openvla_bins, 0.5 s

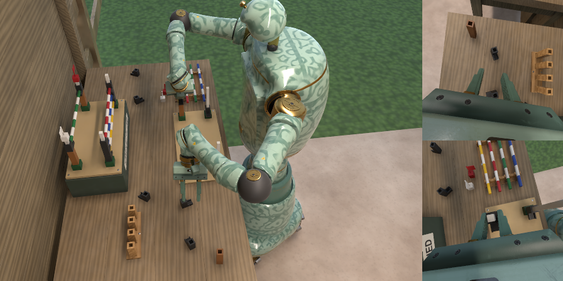R -134 -196 1579, -6 21 97, 99 -10 8, 22. L -67 191 1226, 0 95 30, -100 0 1, 38. Base. Camera 1188, 0 -67 -74

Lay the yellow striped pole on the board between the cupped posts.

128 134 134 129 127 129 87 128 128 128 128 128 128 89 128 128 128
